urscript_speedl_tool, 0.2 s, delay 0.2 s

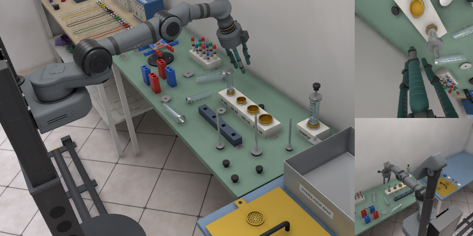R 155 917 1517, 26 96 13, -85 29 -45, 46. Base. Camera 1069, -8 60 79, 99 13 0

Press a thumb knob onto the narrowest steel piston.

speedl(in_tool([0.000, 0.000, 0.000, 0.00, 0.00, 0.00]), a=5)
rq_move(163)
set_base([0.001, -0.116, 0.00])
